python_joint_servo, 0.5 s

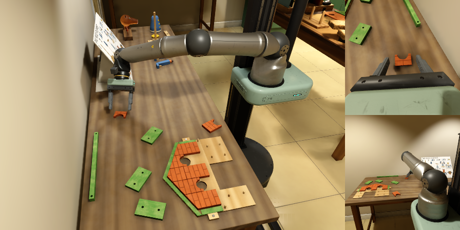R joints 75 76 -58 66 -81 -89 -123, 48 -687 40, 63 -18 -76, -28 -96 0, 74. Torso joints 463. Base. Camera 926 -638 690, -76 16 -63, 21 98 0
arm.servo_j([1.302, 1.322, -1.009, 1.160, -1.420, -1.545, -2.141])
arm.gripper.move(0.074)
torso.move(0.463)
base.move(0.000, 0.000, 0.000)

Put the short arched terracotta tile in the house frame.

arm.servo_j([1.311, 1.348, -0.996, 1.146, -1.408, -1.528, -2.150])
